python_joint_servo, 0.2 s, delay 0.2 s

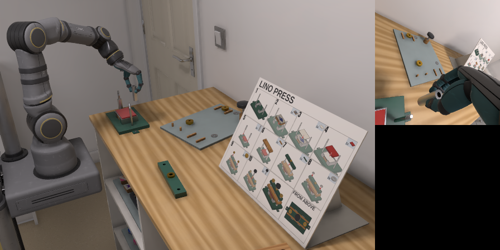R joints -7 -5 31 116 -37 69 98, 386 134 1110, 0 1 -100, 69 -73 0, 10, tips 13 26 105, 20 49 105, 6 49 105. Torso joints 593. Base. Camera -3 -1289 1652, 34 83 -43, 91 -41 -7
arm.servo_j([-0.126, -0.095, 0.535, 2.019, -0.638, 1.204, 1.711])
arm.gripper.move(0.010)
arm.move_thumb(0.013, 0.026, 0.105)
arm.move_index(0.020, 0.049, 0.105)
arm.move_middle(0.006, 0.049, 0.105)
torso.move(0.593)
base.move(0.000, 0.000, 0.000)

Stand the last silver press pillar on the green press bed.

arm.servo_j([-0.166, -0.046, 0.599, 1.989, -0.631, 1.336, 1.894])
arm.gripper.move(0.000)
arm.move_thumb(0.014, 0.038, 0.101)
arm.move_index(0.019, 0.043, 0.103)
arm.move_middle(0.005, 0.043, 0.103)
